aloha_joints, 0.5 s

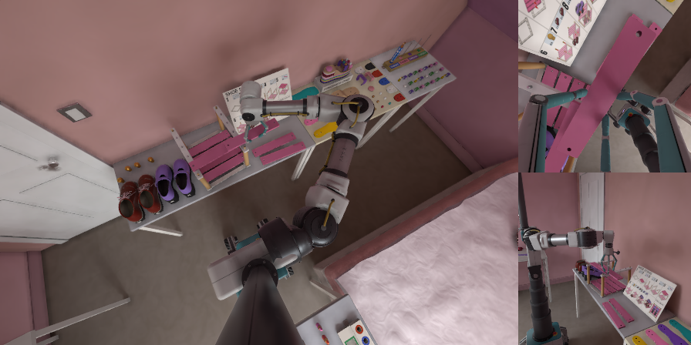R joints 105 54 -107 115 95 -82 -124, 536 -245 272, 0 0 -100, -100 -6 0, 58, tips 0 -44 199, 26 17 199, -26 17 199. Torso joints 429. Base. Camera 33 -35 1168, 32 -15 -93, -44 -90 0
[1.828, 0.936, -1.861, 2.009, 1.660, -1.434, -2.161, 0.33, 0.000, -0.044, 0.199, 0.026, 0.017, 0.199, -0.026, 0.017, 0.199, 0.429, 0.000, 0.000, 0.000]

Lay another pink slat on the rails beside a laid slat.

[1.782, 0.605, -1.820, 1.825, 1.694, -1.404, -2.055, 0.25, 0.000, -0.026, 0.196, 0.027, 0.006, 0.198, -0.027, 0.006, 0.198, 0.431, 0.000, 0.000, 0.000]
